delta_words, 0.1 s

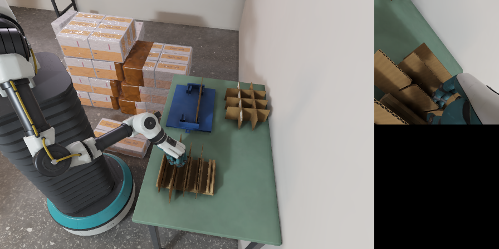R -13 828 496, 1 97 -24, 99 -5 -13, 11, tips 16 33 124, 24 58 125, 7 59 125, -10 40 66, -21 39 60. Base. Camera 917, 3 76 65, 100 -4 0

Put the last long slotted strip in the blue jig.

R close 9t499504500i500495500m500495500r500500500l500500500 B500500500
